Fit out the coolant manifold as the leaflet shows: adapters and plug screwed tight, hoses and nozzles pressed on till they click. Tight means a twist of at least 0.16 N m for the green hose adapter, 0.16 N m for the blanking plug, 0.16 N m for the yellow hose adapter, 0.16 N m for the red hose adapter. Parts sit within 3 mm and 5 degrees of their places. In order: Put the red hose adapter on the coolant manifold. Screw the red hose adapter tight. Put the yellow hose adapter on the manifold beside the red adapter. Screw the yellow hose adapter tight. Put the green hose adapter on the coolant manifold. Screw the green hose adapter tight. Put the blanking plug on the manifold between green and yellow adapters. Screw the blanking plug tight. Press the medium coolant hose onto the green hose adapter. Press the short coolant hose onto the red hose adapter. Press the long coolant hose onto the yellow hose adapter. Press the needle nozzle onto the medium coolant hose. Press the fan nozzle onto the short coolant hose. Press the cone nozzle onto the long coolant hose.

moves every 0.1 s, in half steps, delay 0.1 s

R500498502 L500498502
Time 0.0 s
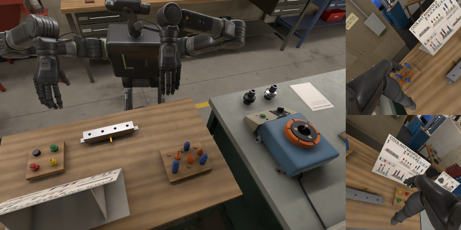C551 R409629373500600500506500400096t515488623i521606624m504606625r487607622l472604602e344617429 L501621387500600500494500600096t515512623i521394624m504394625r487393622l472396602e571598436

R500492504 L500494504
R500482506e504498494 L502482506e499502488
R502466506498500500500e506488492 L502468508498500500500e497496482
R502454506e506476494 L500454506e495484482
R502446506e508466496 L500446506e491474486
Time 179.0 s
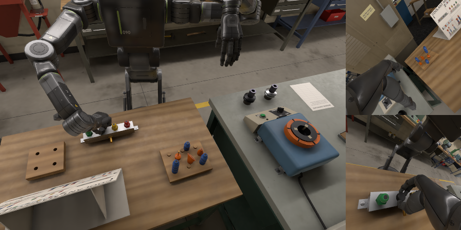C551 R430685373500600501536500593019t515530624i524565625m506564625r490543556l478542551e383612406 L555604411500600500494500600096t515512623i521394624m504394625r487393622l472396602e600595485

R496498501498620498500
R496498501498620498500
R496498501498618498500
R496498503498596498500t502519494i498489496
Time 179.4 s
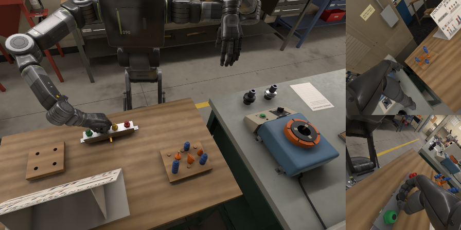C551 R430685373499600501592500538019t515530624i524565625m506564625r490543556l478542551e363612415 L555604411500600500494500600096t515512623i521394624m504394625r487393622l472396602e600595485

R498498502498570498500m500490496
R498498500498540498500
Rt503520493
R498496500t503521493i498489497m499489496
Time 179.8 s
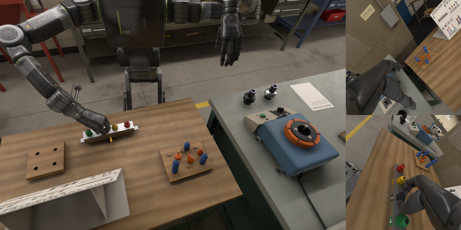C551 R430685373500600501599500488019t515530624i524564625m506564625r490543556l478542551e354607422 L555604411500600500494500600096t515512623i521394624m504394625r487393622l472396602e600595485

Rt503522493
hold
Rt503521493i498488496
Rt502516495i498490497m500492497
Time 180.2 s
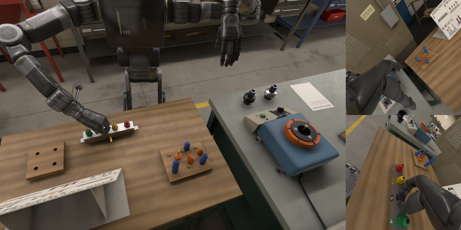C551 R430685373500600500599500486019t515530624i524565625m506563625r490543556l478542551e353607422 L555604411500600500494500600096t515512623i521394624m504394625r487393622l472396602e600595485

R500498500t501506498i499496499m500497499
R500498500500498500500t500499500i500501500m500501500
Rt500499500
R500498500500496500500t500499500i500502500m500502500
R500498500500494500500t500498500i500502500m500502500
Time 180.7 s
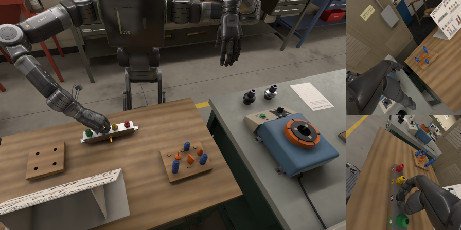C551 R430685373500600500599500487023t515528624i524566625m506565626r490543556l478542551e353607422 L555604411500600500494500600096t515512623i521394624m504394625r487393622l472396602e600595485

R500498500500484500500t500495500i500505500m500506500r500499501l500500501
R498500500500452500500t500494500r500498503l501498503
R498500502500416502500t500496500r500497504l501497504
R500500500500392500500m501502500r500498506l501499503
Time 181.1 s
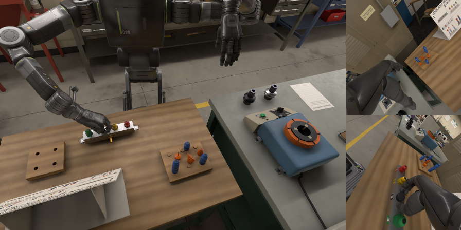C551 R430685373500600500600500509033t515523624i524571625m506570626r490542558l478541553e355609420 L555604411500600500494500600096t515512623i521394624m504394625r487393622l472396602e600595485

R502498500500386500500r500500504l500500502
R502498500500384500500r500500503l500500502
R502498502500384500500r500500502
R500498502500386502500r500500502l500500502
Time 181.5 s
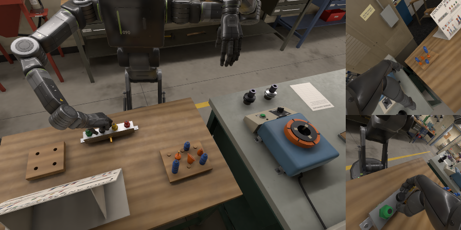C551 R430685373501600499565500576035t515522624i524571625m507572626r490540563l478540556e371613411 L555604411500600500494500600096t515512623i521394624m504394625r487393622l472396602e600595485

R498498502500386502500r500500502
R498498500500384502500r500500502l501500502
R498498500498384502500e572480480
R498498500498386502500
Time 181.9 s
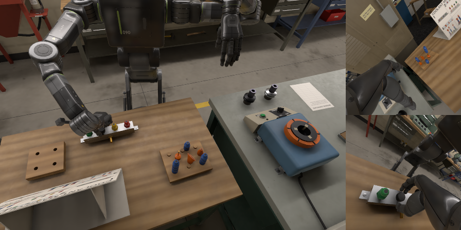C551 R431685373501600500494500600035t515522624i524571625m507572626r490540566l478540558e389613404 L555604411500600500494500600096t515512623i521394624m504394625r487393622l472396602e600595485

R496498503498384502500l500500501
R498498502500386502500l500499501
R498498502498386502500
R498498502498386500500
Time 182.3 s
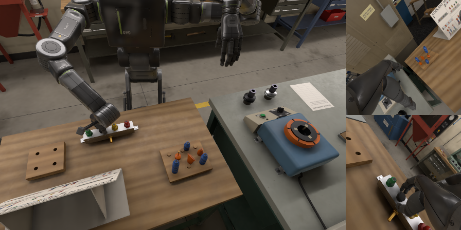C551 R431685373500600500426500567035t515522624i524571625m507572626r490540566l479539559e397608402 L555604411500600500494500600096t515512623i521394624m504394625r487393622l472396602e600595485

R496498503500386500500
R496498503500388500500e480458501
R498498502500386500500
R498498502500388500500
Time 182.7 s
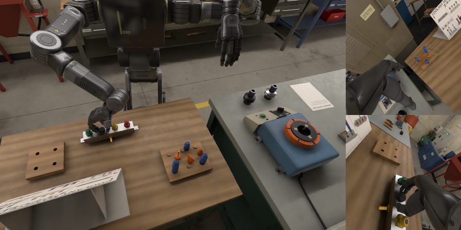C551 R430685373500600500400500495035t515522624i524571625m507572626r490540566l479539560e394601402 L555604411500600500494500600096t515512623i521394624m504394625r487393622l472396602e600595485

R498498502500388500500
R496498503500386500500
R496498501500388500500e423482525
R496500503500388498500e407498536 Le500500502
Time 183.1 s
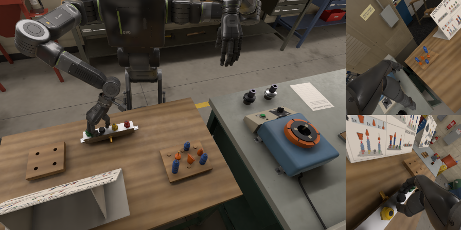C551 R430685373500600500432500427035t515522624i524571625m507571625r490540566l479539560e385593404 L555604411500600500494500600096t515512623i521394624m504394625r487393622l472396602e600595485

R496500503500388498500e396508544
R496496501500386498500e388522558 Le500494502
R496500501500386498500e395536564
R496500499500388498500e415520559
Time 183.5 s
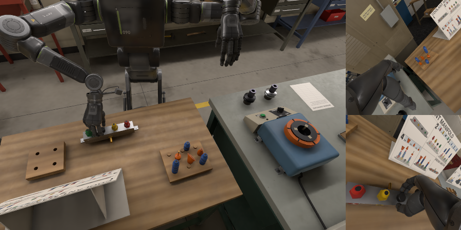C551 R430685374499600501503501400035t515522624i524571625m507572625r490540566l479539560e366594412 L555604411500600500494500600096t515512623i521394624m504394625r487393622l472396602e600595485

R496500499500390498500
R497496496500408498500
R497496496499432496500e508456499
R499496494499462496500
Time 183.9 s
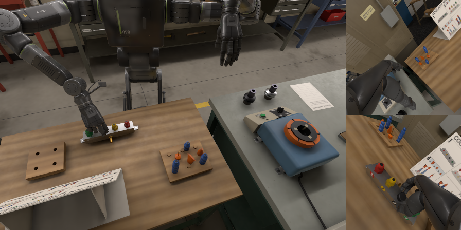C551 R430685374499600501566501425035t515522624i524571625m507572625r490540566l479539560e356593419 L555604411500600500494500600096t515512623i521394624m504394625r487393622l472396602e600595485

hold
hold
hold
hold
Rt500505500i500495500m500495500e489514506
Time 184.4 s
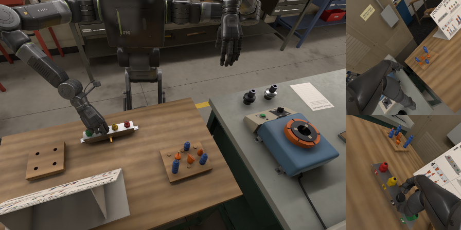C551 R430685373500600500573500432035t515522624i524571625m507572625r490540566l479539560e357589419 L555604411500600500494500600096t515512623i521394624m504394625r487393622l472396602e600595485

R498498500498502502500
Ri500495500m500494500
R498500502498504500500t500504500i500495500m500494500e493516505
R498498502500506498500t500504500i500495500e489516508 Le499504496
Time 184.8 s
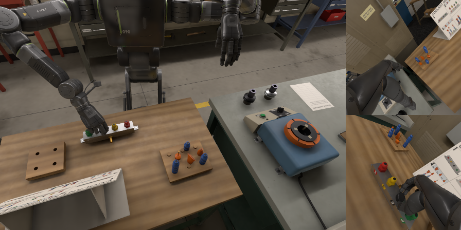C551 R430685373499600500573500432025t515526624i524567625m507567625r490540566l479539560e356591420 L555604411500600500494500600096t515512623i521394624m504394625r487393622l472396602e600594486

R498498502500510500500e485522509
R498498502500524500500t501513497i499493498m499493497r500500499l500501499e486528511
R498502502500544500500t503526490i498487495m499486493r500500497l501500497
R498500502500576500500t503528489i497486495m499486493l501501497
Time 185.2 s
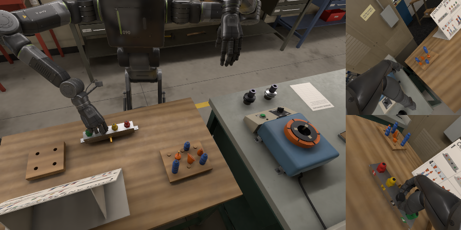C551 R430685373500600500567500426021t515528625i524564626m506564626r490540566l478539559e354595421 L555604411500600500494500600096t515512623i521394624m504394625r487393622l472396602e600595485

R500498502500602500500t504525491r500500497
R502498502500618500500t503522493m500487495r500500497l501501498e547546464
R502498500498620500500t503520493i498487496m500488495l500500498e572528447
R502498500498620500500t503518494i499488497m500489496r500500497l500500498
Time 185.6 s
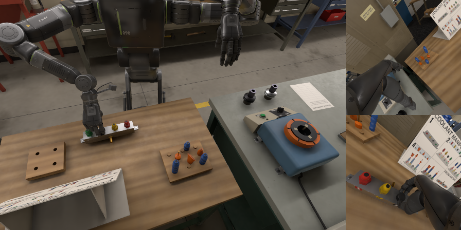C551 R430685373500600500512500401019t515530624i524564625m506563625r490540562l479540556e356606419 L555604411500600500494500600096t515512623i521394624m504394625r487393622l472396602e600595485

R502498500498620500500t503517495i499490497m499490496r500500497l500500498
R502498500500620500500t503516496i499492498m500491497l500501498
R502498500500620502500t503514496i498493498m500492497r500501497l500501498e591526462
R504500501502620502500t504513496m500493497l500501498e595492462
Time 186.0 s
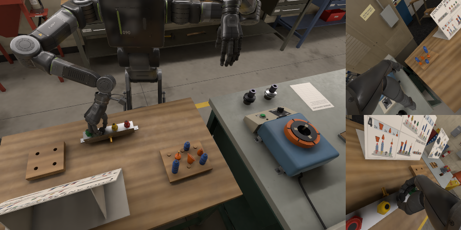C551 R430685373501600499436500423019t514529624i524563626m506563625r490540559l479540553e373613410 L555604411500600500494500600096t515512623i521394624m504394625r487393622l472396602e600595485

R504500499502620502500t504512497i498494498e599458461
R502498500500620500500t503511497r500501499l500501499e588446469
R502498498500620500500t503512497i499492498e574458479
R501498496500622498500t503514496i499491497m500491497r500501499e553482489
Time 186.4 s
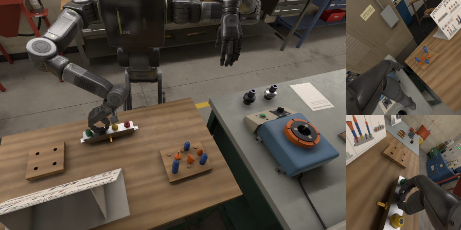C551 R430685373500600500400500492020t515529624i524564626m506563625r490541557l478541551e390608403 L555604411500600500494500600096t515512623i521394624m504394625r487393622l472396602e600595485

R501498496500622498500t503515496r499501499
R501498496500622498500
R499498496500622498500t504515496r500501500
R499498496500620498500t504514496
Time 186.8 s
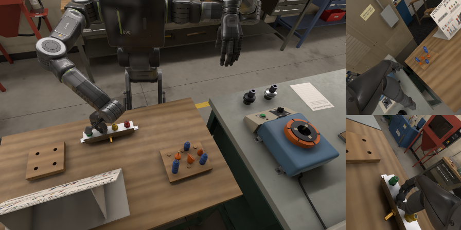C551 R430685373499600500426500567019t514530624i525564626m506564626r490542556l478542551e397609402 L555604411500600500494500600096t515512623i521394624m504394625r487393622l472396602e600595485

R497498496498620498500
R497498496498622498500
R495498497498622498500
R495498497500622498500
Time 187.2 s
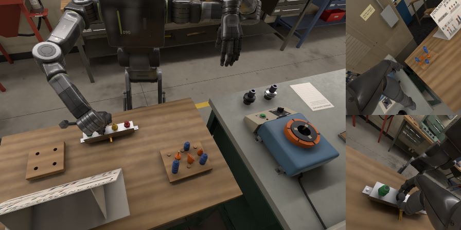C551 R430685373499600500497500600019t515530624i525564626m506564626r490543556l478542551e390613404 L555604411500600500494500600096t515512623i521394624m504394625r487393622l472396602e600595485

R495498497500622498500
R496498499500622498500
R496498499498622498500
R496498499498620498500
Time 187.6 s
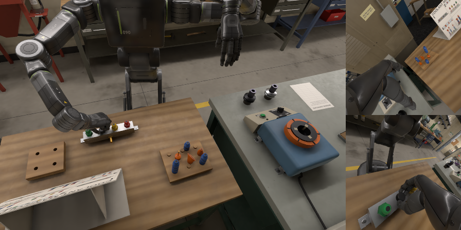C551 R430685373499600500571501570019t516530624i525564626m506563626r490543556l478542551e372615411 L555604411500600500494500600096t515512623i521394624m504394625r487393622l472396602e600595485

R496498501498618498500
R496498501498596498500
R496498501497570496500
R496498501499538496500
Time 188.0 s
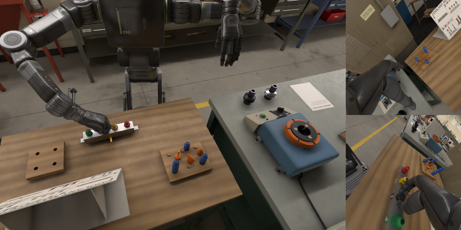C551 R430685373499600500600501503019t516529624i525564625m506563626r490543556l478542551e355612421 L555604411500600500494500600096t515512623i521394624m504394625r487393622l472396602e600595485

hold
R498498500
hold
hold
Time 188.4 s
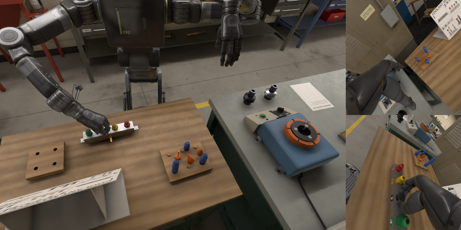C551 R430685373500600500599500486019t516529624i525564625m506563626r490543556l478542551e352611423 L555604411500600500494500600096t515512623i521394624m504394625r487393622l472396602e600595485

Rt501507499i499495499m500496499
R500498502500498502500t499500500i500499500m500499500
Rt500499500i500501500m500501500
R498498500500496500500t500499500i500502500m500502500
R498498500500492498500t501499500i500503500m500503500
R498498500500482500500t500498500i500503500m500503500
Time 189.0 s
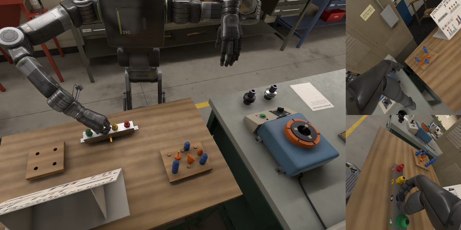C551 R430685373500600500599500488023t515527625i525565626m506565626r490543556l478542551e353611423 L555604411500600500494500600096t515512623i521394624m504394625r487393622l472396602e600595485

R500500500500448500500t500494500i500505500m500507500r500499502l501498502
R500500500500412500500t499495500i499504500m500505500r500498506l500499502
R502498500500388500500t500497500m500503500r500499505l501498506
R502498500500382500500m500500499r500499503l500500504
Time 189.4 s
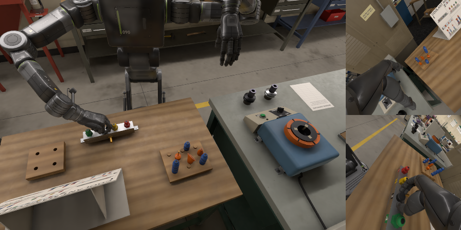C551 R430686373500600500598500520033t515523625i525570626m506571626r490542558l478541553e358614419 L555604411500600500494500600096t515512623i521394624m504394625r487393622l472396602e600595485

R500498500500380500500m500500499r500500502l500499502
R500498502500378502500r500500502l500500502
R500496500500378502500r500500502
R500498500500378502500r500500502
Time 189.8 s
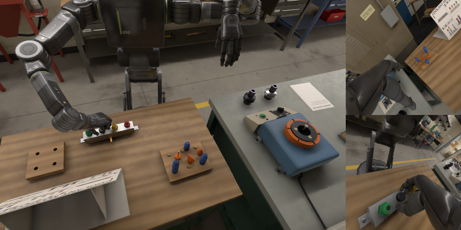C551 R430686373501600499554500584034t515522625i524571626m506571625r490541563l478540556e376616409 L555604411500600500494500600096t515512623i521394624m504394625r487393622l472396602e600595485

R500498500500378502500r500500502l500500502
R498498500498378502500
R498498502498378502500r500499502e548470486
R496498503498380502500l501499501e536452486
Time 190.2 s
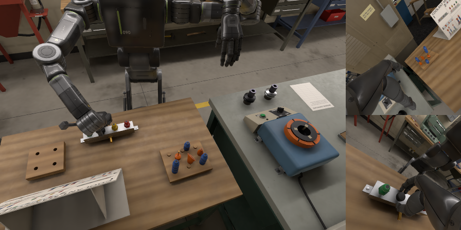C551 R431686373501600500475500597034t515522625i524571626m506571625r490541565l478540559e393614404 L555604411500600500494500600096t515512623i521394624m504394625r487393622l472396602e600595485

R498498502498380502500
R498496500500380502500
R498496502500380502500
R496498503500378500500
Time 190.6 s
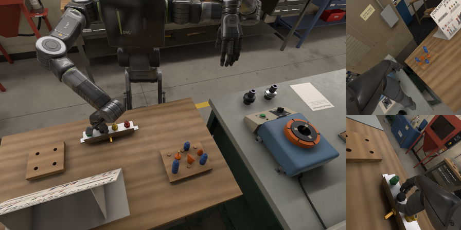C551 R431685373500600500412500548034t515522625i524571626m506571625r490540566l479539560e397605402 L555604411500600500494500600096t515512623i521394624m504394625r487393622l472396602e600595485

R496500503500380500500
R496498503500382500500
R498498502500382500500
R498498502500384500500
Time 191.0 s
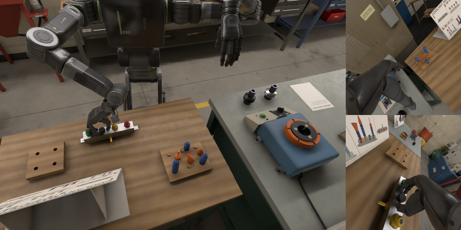C551 R430685373500600500405500468034t515522625i524571626m506571625r490540566l479539560e391598403 L555604411500600500494500600096t515512623i521394624m504394625r487393622l472396602e600595485

R496498501500404500500e440480518
R496498503500432500500
R498498500500464500500
R500500500500484500500
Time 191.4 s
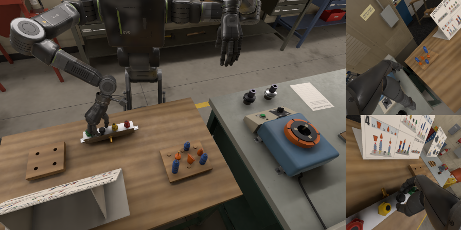C551 R430685373499600500445500417034t515522625i524571626m506571625r490540566l479539560e380593406 L555604411500600500494500600096t515512623i521394624m504394625r487393622l472396602e600595485

R500498500
hold
hold
R496500501500502498500t500505500i500493500m500495500
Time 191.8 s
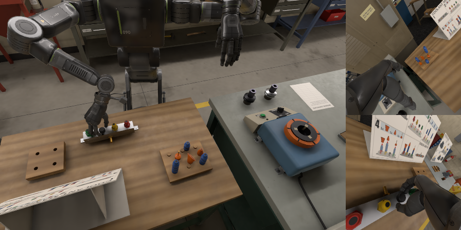C551 R431685373499600500451500413034t515522625i524571626m506571625r490540566l479539560e379592406 L555604411500600500494500600096t515512623i521394624m504394625r487393622l472396602e600595485

R498500502499502496500
R498500502500504498500t499505500i500493500m500495500
Rt499505500i500496499m500495500
R498500502500506500500t500505500i500498499m500495500
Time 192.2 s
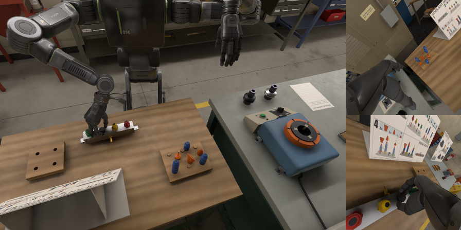C551 R430685373501600500450500414024t515527625i524565626m506567625r490540566l479539560e379592406 L555604411500600500494500600096t515512623i521394624m504394625r487393622l472396602e600595485

R498500502500510498500t501506498i499495498m500497499r500500499l500500499
R498500502500526500500t502518494i498489497m499492496r500500497l500500498
R498500500500544500500t503527489i497484495m499487494l501500497
R500498500500576500500t503525491m499488495r500500497
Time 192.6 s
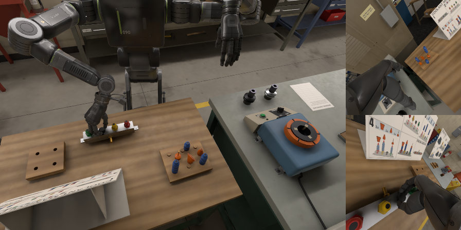C551 R430686373501600500443500418020t515529624i524564625m506565625r490540565l479539559e380593406 L555604411500600500494500600096t515512623i521394624m504394625r487393622l472396602e600595485

R500498500500602500500m500488495r500500497l501500497
R500498500500616500500
R500498500502620498500t503523492i498486496m500489496r500500497l500500497
R500498500502622498500t503521493i499487496m500490496r500500497
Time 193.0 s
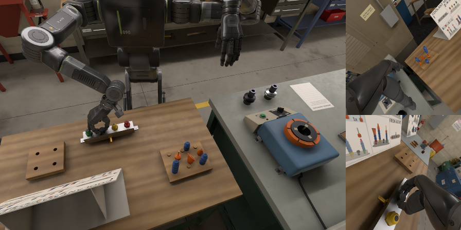C551 R430686373500600499406500466019t515530624i523563625m506564625r491540562l480539556e389600403 L555604411500600500494500600096t515512623i521394624m504394625r487393622l472396602e600595485

R500500500502620500500t503520493l500500498e538530496
R500500500500620500500t502518494i498488496m499491496r499501498l500501498e532518497
R500498498500620498500t502517495i498489497r499501498
R500498498500622498500t502515495i498490497m499492497
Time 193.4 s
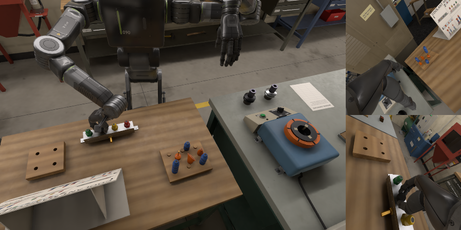C551 R430686373500600500411500545019t515530624i525563626m507565625r491540559l479539553e397606402 L555604411500600500494500600096t515512623i521394624m504394625r487393622l472396602e600595485

R500498498500622498500r500501499l500501499
R500500498500622498500t502514496
R500500498500620498500r500501499l500501499
R498498498500620498500r500501499l500501499
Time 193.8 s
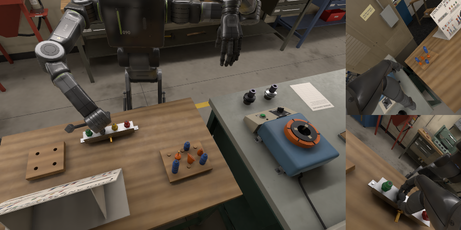C551 R430686373500600500472500596019t515530624i525563626m506565625r490541557l478541552e394612403 L555604411500600500494500600096t515512623i521394624m504394625r487393622l472396602e600595485

R498498498497620496500
R500498498497622496500t507515496r500502499
R502498498497620496500
R504498497500604498500t511514496i497493498m500489496
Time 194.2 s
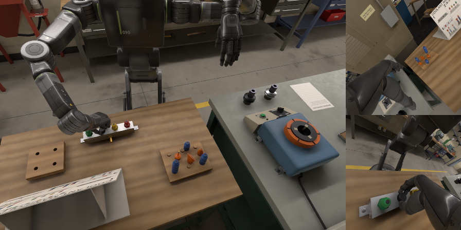C551 R429686373500600500550500586018t509531623i525560625m506566625r490542556l478542551e378614408 L555604411500600500494500600096t515512623i521394624m504394625r487393622l472396602e600595485

R503498495498586498500
R503498493498566498500
R505496491495550497500
R504496487495530497500t505513496i498498499
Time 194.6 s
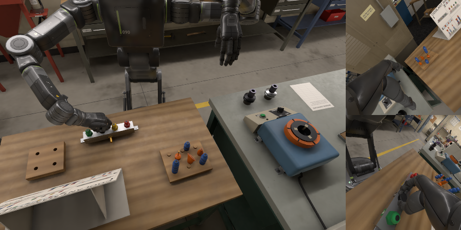C551 R429686374500600501590500544016t516531624i524557624m507567625r490543556l478542551e363614415 L555604411500600500494500600096t515512623i521394624m504394625r487393622l472396602e600595485

Rt502511497i499500500
Rt500509498m498488496
Rt498508498m498488495
hold
Rt499504499m500494498
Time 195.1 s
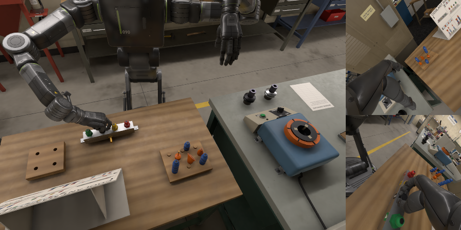C551 R429686375501600501595499532012t519534623i523556624m506566625r490543556l478542551e360614418 L555604412500600500494500600096t515512623i521394624m504394625r487393622l472396602e600595485

R503496483496500501500t501500500m501500500
R505496483496498501500t500499500i500501500m501501500
R506496485496496499500t500499500i500502500m500502500
R506496485496494499500t499498500i500503500m500502500
R504494485496490499500t499497500i500504500m500503500
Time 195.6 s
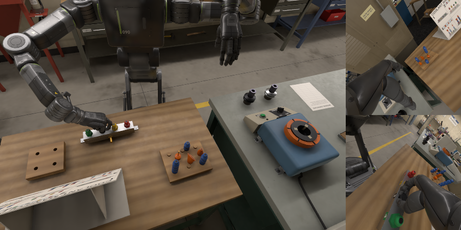C551 R429686375500600501594499534015t520532624i524557624m508569625r490543556l478542551e361614417 L555604411500600500494500600096t515512623i521394624m504394625r487393622l472396602e600595485

R506488487496484499500t497489501i500515501m499507500r500499504l500499503
R506482487496476499500t496489501i500518501m499506500
R501478494498468500500i498516500m499503500r500498507l501498506
R500474500498462500500i499506500
